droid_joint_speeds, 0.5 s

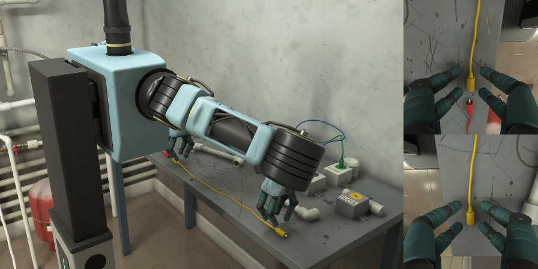R joints 52 77 -79 127 -113 75 -127, 344 -281 898, 0 0 -100, 100 0 0, 24, tips 19 -20 131, 19 20 131, -19 20 131, -19 -20 131. L joints 95 61 -127 128 -109 64 -109, 340 224 895, 0 1 -100, -100 -1 0, 24, tips 19 20 131, 19 -20 131, -19 -20 131, -19 20 131. Torso joints 774. Base. Camera -327 -917 1511, 52 77 -38, 82 -57 -2

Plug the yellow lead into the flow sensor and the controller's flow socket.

[-0.08, -0.08, -0.06, -0.11, -0.10, -0.10, -0.01, 0.78, 0.000, 0.000, 0.000, 0.000, 0.000, 0.000, 0.000, 0.000, 0.000, 0.000, 0.000, 0.000, -0.27, -0.02, 0.14, -0.10, -0.14, -0.02, 0.00, 0.78, 0.000, 0.000, 0.000, 0.000, 0.000, 0.000, 0.000, 0.000, 0.000, 0.000, 0.000, 0.000, 0.003, 0.000, 0.000, 0.000]
